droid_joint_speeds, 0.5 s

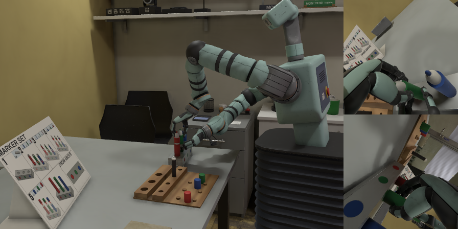R joints 67 28 -83 92 -18 -29 22, 528 110 67, 90 28 -34, -30 95 0, 19, tips 13 23 104, 20 55 105, 6 54 106. L joints 121 32 -125 102 -126 78 -62, 531 112 115, 0 0 -100, -74 -67 0, 18, tips 15 -22 105, 21 -52 106, 5 -53 105. Torso joints 195. Base. Camera -231 1541 610, 48 -85 -24, -88 -48 -3

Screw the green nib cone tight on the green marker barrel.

[0.00, 0.00, 0.00, 0.00, 0.00, 0.00, 0.00, 0.97, 0.000, 0.008, -0.004, -0.002, -0.009, -0.003, -0.001, -0.008, -0.005, 0.01, 0.40, -0.16, 0.36, -0.74, -0.90, -0.42, 0.96, -0.002, -0.010, -0.006, 0.000, 0.003, -0.002, -0.001, 0.005, -0.003, 0.000, 0.000, 0.000, 0.000]
